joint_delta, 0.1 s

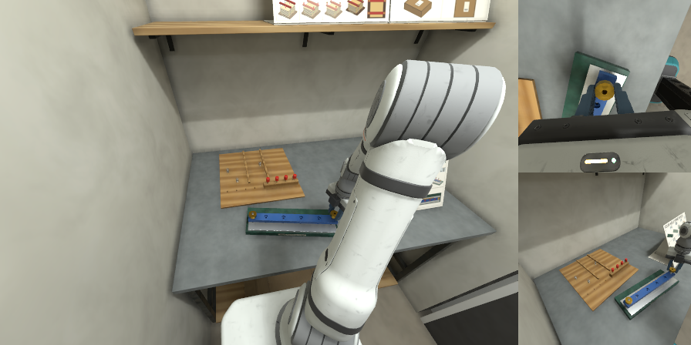R joints 36 16 129 1 35 -139, 375 -224 94, 0 1 -100, -98 -22 -1, 29. Torso joints 434. Base. Camera 6 136 692, 73 -13 -67, -17 -98 0

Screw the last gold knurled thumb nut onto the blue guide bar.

R500512505501483564491 B500500500
